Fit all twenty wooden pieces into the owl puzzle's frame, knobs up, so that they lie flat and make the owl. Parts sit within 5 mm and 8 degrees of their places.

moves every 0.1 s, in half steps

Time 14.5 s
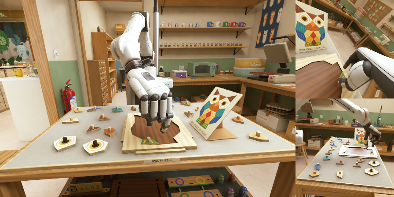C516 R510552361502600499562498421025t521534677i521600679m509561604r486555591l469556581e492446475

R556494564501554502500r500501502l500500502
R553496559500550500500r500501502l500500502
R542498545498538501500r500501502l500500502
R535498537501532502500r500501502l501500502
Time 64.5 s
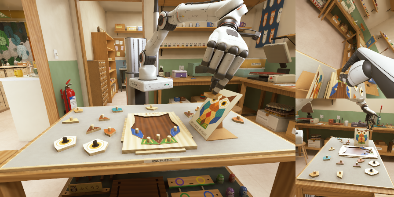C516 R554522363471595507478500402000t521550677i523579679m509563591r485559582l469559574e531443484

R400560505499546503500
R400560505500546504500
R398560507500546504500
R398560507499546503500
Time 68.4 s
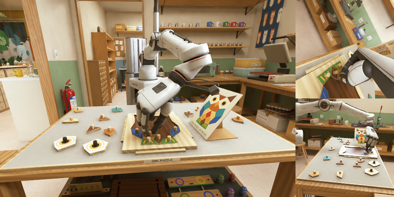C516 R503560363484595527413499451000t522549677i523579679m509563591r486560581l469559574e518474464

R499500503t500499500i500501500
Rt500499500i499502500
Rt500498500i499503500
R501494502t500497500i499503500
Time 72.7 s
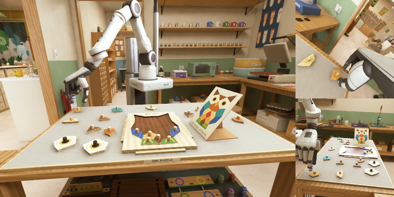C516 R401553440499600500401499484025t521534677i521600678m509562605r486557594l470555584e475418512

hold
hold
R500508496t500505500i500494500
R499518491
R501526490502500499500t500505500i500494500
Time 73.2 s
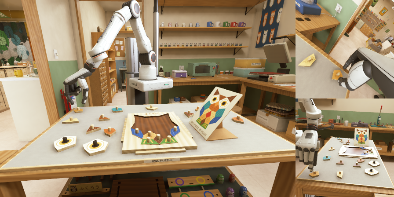C516 R400556439499600500401499484020t522537677i522596678m509562605r486557594l470555584e474420510

R501526490t500504500i500494500
R500522493t500504500i500494500
R501516497t500504500i500494500
R503510501t499504500i500493500
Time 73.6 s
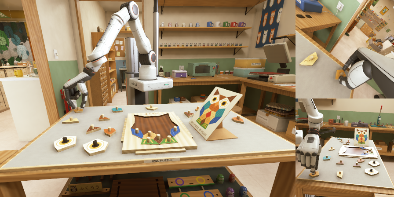C516 R400560437500600501401500484013t522542677i522590679m508562606r486557594l470555584e472422506

R503504501t499504500i500493500
R501500502t500504500i501493500
Rt500505500i501493500
Rt500505500i501493500
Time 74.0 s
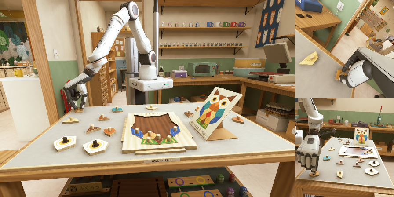C516 R400562437499600501401500484002t521547677i523580679m508562606r486557594l470555584e471423506

Rt500505500i501493499
Rt501503499i501495498m500500499r500500499
Rt501506498i501492497m501500495r500500496l500501497
Rl501500496
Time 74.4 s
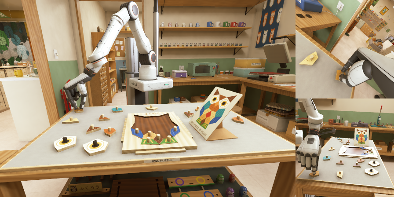C516 R400561437499600501401500484001t521548677i523578679m509562604r486557593l470556583e471423506

Rt500509498i501492498m500500495r500500496l501501496
R503496501m500500496r500500496l501501496
R503482501t501508498m500500496r500500496
R506466499i501491497m500500496r500501496l500501497
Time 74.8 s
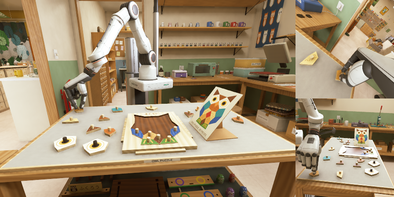C516 R400560437499600501401499484000t521549677i523578679m509562598r486557587l470557578e472422507

R523454488500502500500m500500496r500501496l500501497
R545450474m500500496r500501496l500501497
R571460456500502500500
R590476447500502500500m500501497r499502498
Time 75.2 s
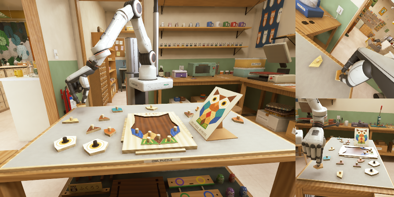C516 R409551432499600500401499485000t521549677i523578679m509562593r486558583l470558574e478419509

R600492441500504500500
R599498439
R601500440501502497500
R600500441501502497500
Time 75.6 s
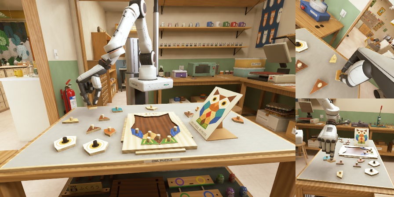C516 R430550419498600501401499488001t521548677i523578679m509564591r485560582l469558574e486420503

R600500441501502497500
R600500441499502498500
R600498441499502498500
R598500442499502498500
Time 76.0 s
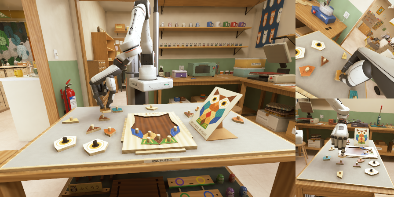C516 R451550406498600501401498490001t521548677i523578679m509564591r485560582l469558574e494424496

R600500441499502498500
R600500441499502498500
R598498442501502497500
R596498443501502497500
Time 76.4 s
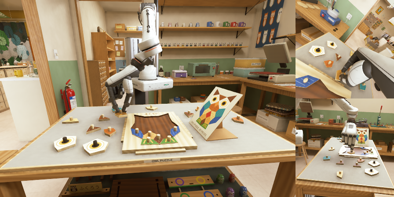C516 R473550393499600501400499492001t521548677i523578679m509564591r485560582l469558574e502431487

R596498443499502498500
R597500445499502498500
R596500443498502497500
R595500444498502497500
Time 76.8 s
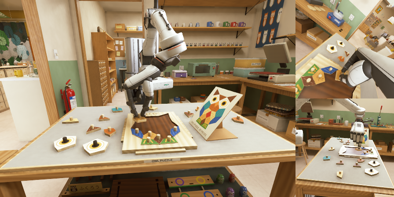C516 R494550380499600501400499494001t521548677i523578679m509564591r485560582l469558574e512442478

R588498448499502498500
R579500453497502499500
R564508463
R544514473499500498500
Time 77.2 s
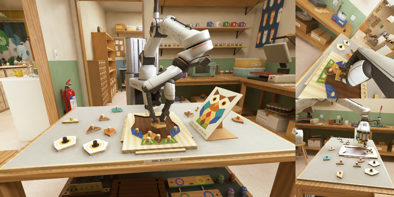C516 R510550371499600501400499496001t521548677i523578679m509564591r485560582l469558574e520456471

R524520485499500498500
R507520496
R500514500
R498504501
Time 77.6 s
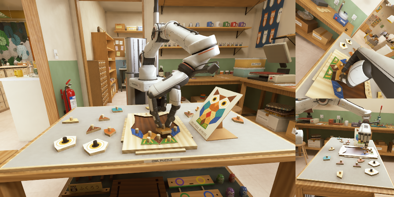C516 R515555368499600501400499496001t521548677i523578679m509564591r485560582l469558574e522462469

hold
hold
hold
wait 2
R497498502
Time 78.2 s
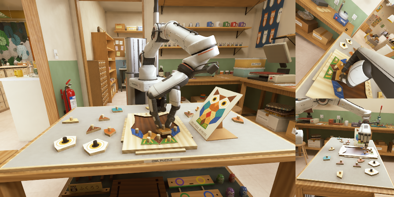C516 R515555368500600500400500496001t521548677i523578679m509564591r485560582l469558574e522462469

hold
hold
hold
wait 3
R501500502501500502500
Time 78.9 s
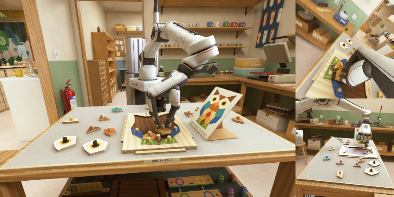C516 R514555368499600501400500496001t521548677i523578679m509564591r485560582l469558574e521462469

R502504503500500504500
R502508503
R501510502
R499510503
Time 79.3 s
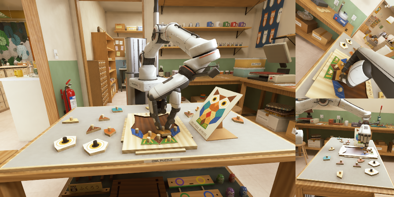C516 R515557368498600501400498496001t521548677i523578679m509564591r485560582l469558574e522463469

R499508503
R501504497500498500500
R503502493
R504502491500498500500
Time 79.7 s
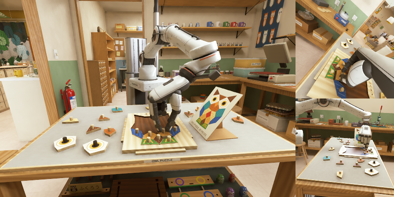C516 R515559367498600501400498495001t521548677i523578679m509564591r485560582l469558574e522465468

R504502491
R505500492
R503498493500498500500
R501500497
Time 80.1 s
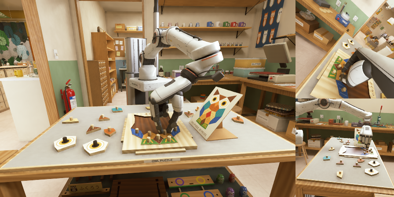C516 R516559365497600501400497494001t521548677i523578679m509564591r485560582l469558574e523469467

R500502500
hold
hold
Rt501506498i501494498
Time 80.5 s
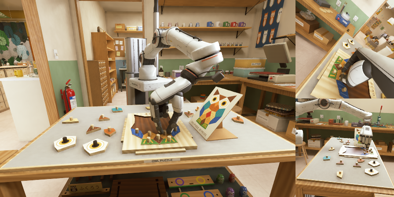C516 R516560365497600501400498494001t521549677i523578679m509564591r485560582l469558574e523469467

R500500500t500502500i500498500
Rt500499500i500501500
Rt500499500i500501500
Rt500498500i500502500
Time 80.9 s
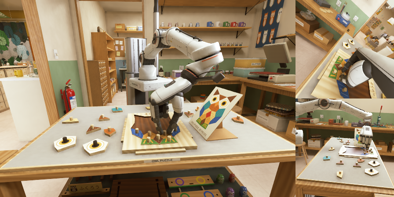C516 R516560364497600501400498494003t521547677i523579679m509563591r485560582l469558574e523470467

R499494503t500498500i499503500
R499482503t500495500i499507500m500499502r500499502l500499502
R500470504500498500500t501491499i498516500m500497505r500500504l500500504
R508464516499492498500t501487500i499519500m500499505r500499505l500499505
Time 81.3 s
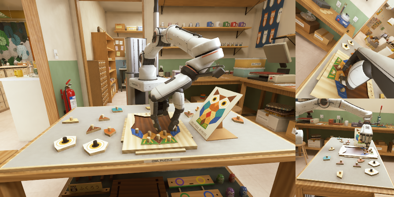C516 R516556365498600501400498493014t521540677i522590679m509561595r486559585l469558577e523468467

R519466531499484498500t500489500i499513499m500497506r500500505l500500504
R532474551500478500500t500495500i500505499m500498505r500501504
R541488566500474500500t500500499m500499505r500500503l501500502
R550494582500470500500t500501500r500500503l501500502
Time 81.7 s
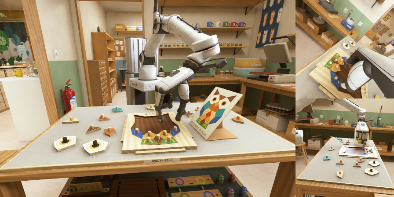C516 R524552376498600500403498475025t521533676i521599678m509560601r486559590l469557581e524449477

R556496590500466500500t500501500m500501503l501500502
R559498595502464499500r500499502l500499502
R560500597502464499500m500501502
R558498594502466499500m499501502r500499501l501499501
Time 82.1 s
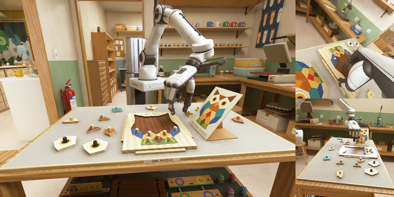C516 R537552397498600499413498450025t521534676i522600678m509560604r486558592l469556583e526432492

R557498592503466498500m499501502r500499501l501499501
R554498587503468498500m500501502r500499501
R546498578502472499500m500501501
R538500566502476499500
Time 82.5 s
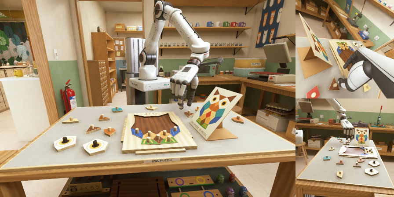C516 R546552413499600499426498433025t521534676i522600678m509561605r486557593l470555584e526422506

R533500553503480498500
R522504536503486498500
R512508523502490499500
R503506512
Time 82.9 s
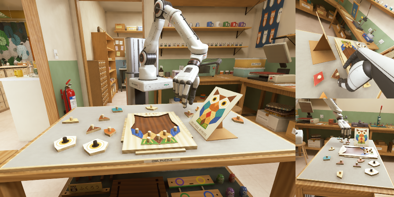C516 R552553422499600500434499425025t521534676i522600678m509561605r486557594l470555584e526419511

R500500504502498499500
hold
hold
R501510497t500502500i500497500
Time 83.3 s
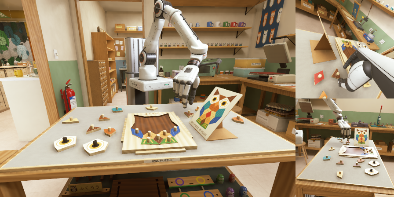C516 R552553422500600500435500424025t521534676i522600678m509561605r486557594l470555584e526419511

R502520492t500504500i500495500
R502526492t500504500i500495500
R502526492t500504500i500494500
R500524496500500500500t500504500i500494500
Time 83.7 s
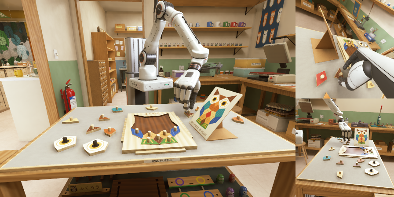C516 R553559420499600501435500424018t522538676i522594678m509561605r486557594l470555584e529422507

R499520498i500494500
R498510501500498500500t500503500i500494500
R498504501t499504500i500494500
Ri500494500
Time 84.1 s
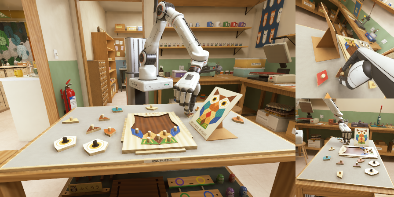C516 R553562419499600501435500424011t522542676i522587679m509562605r486557594l470555584e530424506

R498500501t500504500i501494500
Rt500504500i500494500
Rt500504500i500494500
Rt500504500i501493500
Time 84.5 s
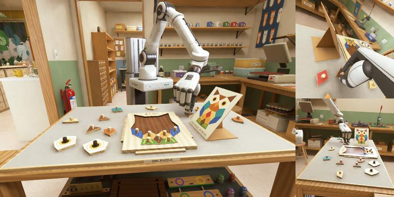C516 R553562419499600501435500424002t521547677i523580679m509562605r486557594l470555584e530424506

Rt500504500i501496499
Rt500503499i501495498m500500499
Rt501506498i501493497m500500496r500500496l501501497
R498496501500502500500m500499495l501501496
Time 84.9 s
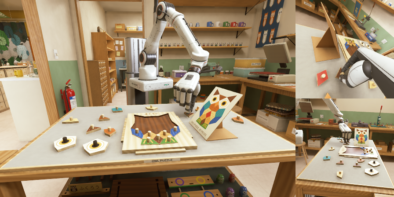C516 R553562419499600501435500424001t521548677i523577679m509562603r486557591l470556582e530424506

R498486501500506500500t501508498i501492498m500500495r500500496
R496474500500512500500m500500495r500500496l501501496
R487462498500526500500
R473456498500542500500t501507498m500500496r500501496l500501497
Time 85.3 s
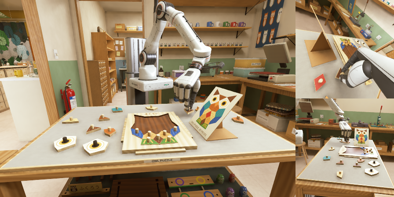C516 R552557419499600501427500431000t521548676i523577679m509562597r486557587l470557578e529423506

R452460494500554500500m500500496r500501496l500501497
R434468492500564500500
R421482490500568500500m500501497r500501497l500501498
R418492489501570502500
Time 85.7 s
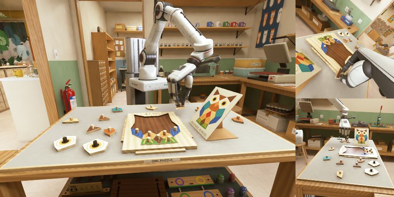C516 R540550417500600500405501469001t521548676i523577679m509562593r486558583l469558575e527424503

R415498489503570501500m500501498r499502498
R415500489503570501500
R414500490501570502500
R417500490501570502500
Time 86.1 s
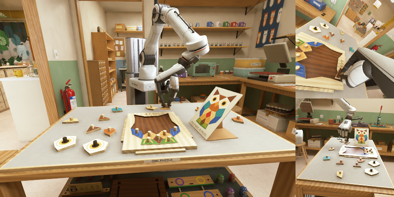C516 R520550415501600501404500528001t521548676i523577679m509563592r485560581l469559574e523431492

R417500490501570502500
R415500489501568502500
R418500489500568500500
R421502490500566500500
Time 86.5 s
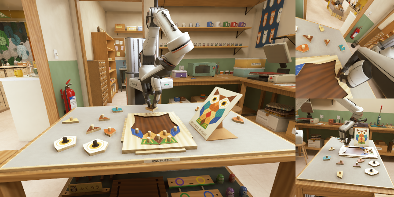C516 R503550412501600501431500572001t521548676i523577679m509563592r485560581l469559574e514438482

R426502491500560500500
R437504494500552500500
R450508496500544500500
R466516498500534500500
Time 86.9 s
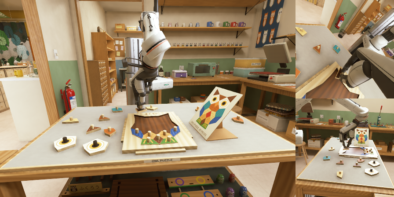C516 R491552410501600501463500593001t521548676i523577679m509563592r485560581l469559574e504446475

R481520500500520500500
R494520501498508501500
R501512502
R502504503
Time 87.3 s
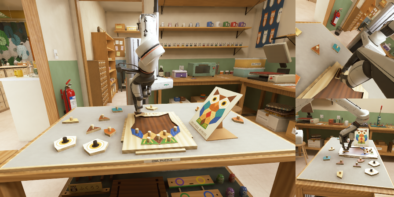C516 R489555410501600501469500595001t521548676i523577679m509563592r485560581l469559574e501449473

R499498503
R499498503500500500500
hold
hold
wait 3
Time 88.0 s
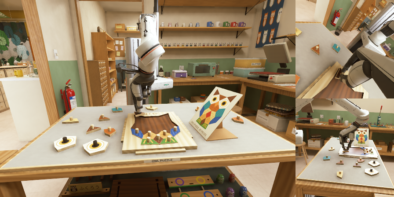C516 R489556410501600501469500595001t521548676i523577679m509563592r485560581l469559574e501449473

R500500500503506501500
R502502499503512501500
R500506500503510501500
R499508503
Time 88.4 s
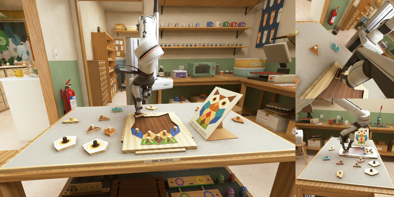C516 R489556409501600502474498597001t521548676i523577679m509563592r485560581l469559574e501452471

R499510503
R499510503
R499508506
R495504508
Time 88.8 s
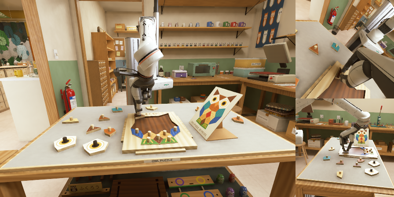C516 R489559410501600503475497597001t521548676i523577679m509563592r485560581l469559574e501453470

R495502508
R497502507
hold
R499498503
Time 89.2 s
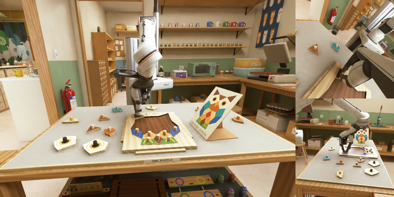C516 R488560411501600503475497597001t521548676i523577679m509563592r485560581l469559574e500452471

R499498503t502507499
hold
hold
Rt501504499i501497499
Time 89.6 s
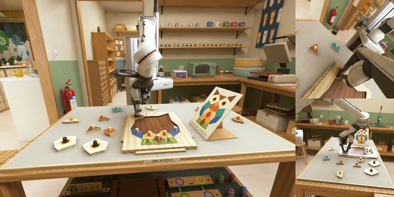C516 R488560411501600503475497597001t521548677i523577679m509563592r485560581l469559574e500452471

R499500503t500500499i500499500
Rt500499500i500501500
Rt500498500i500501500
Rt500498500i500502500
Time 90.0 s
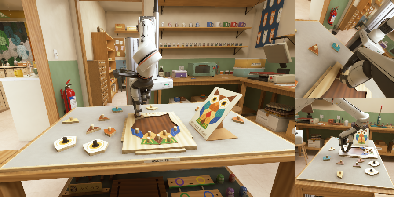C516 R488560411501600503475497597003t521546677i523578679m509563591r485560581l469559574e500452471

R501494502t500497500i499503500
R501482502t500493500i498512499m500498504r500498503l500499502
R497470499500496500500t500488500i498516500m500499507r500498506l500500504
R483464492500478500500t500487500i499518500m500500505r500499505l501498507
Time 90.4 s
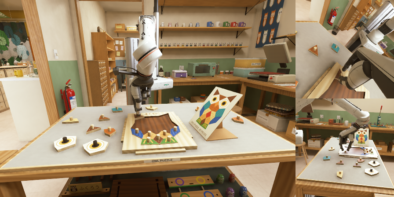C516 R488557411501600503474497596015t521538677i522589678m509562596r486558585l469558576e500451472

R464466480500460500500t500493500m500500503r500500503l501499504
R442478467498446501500t501499500i500505499m500500503r500500503l500500502
R425490459498436501500t501503500m500500503r500500503l500500502
R419496456498432501500m500500503r500500503
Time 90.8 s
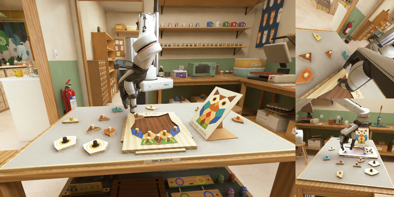C516 R479552405501600502445498583027t521532677i522599678m509562600r486558589l469557581e500448473

R417498453499430503500t500501500m500500503r500500503l501500502
R418496452498430504500m500500503r500500503l501499502
R419496453497430502500m500500503
R425496459496436500500m500500503r500499502
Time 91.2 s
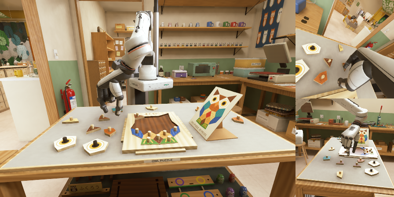C516 R459552393500600502408499539026t522534677i522600678m509562604r486558593l469556584e496444476

R433498464497442502500l501499501
R443498469497452502500
R456498475497462502500
R469502484496472500500
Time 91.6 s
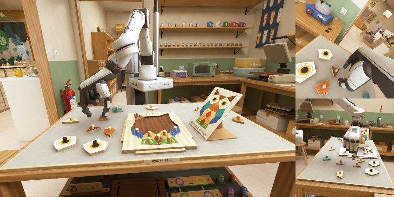C516 R446552386499600502400499502025t522534677i522600678m509561605r486557594l470555585e491440479

R480506491496480500500
R491504496
R497502499498496501500
hold
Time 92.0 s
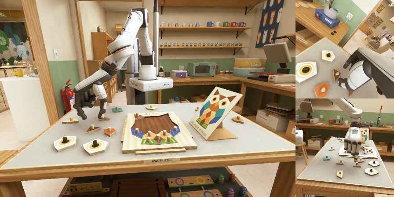C516 R443553384500600501400500493025t522534677i522600678m509561605r486557594l470555585e489439480

R499498503
hold
hold
R499506498498500501500t500503500i500498500
R499516494t500505500i500496500
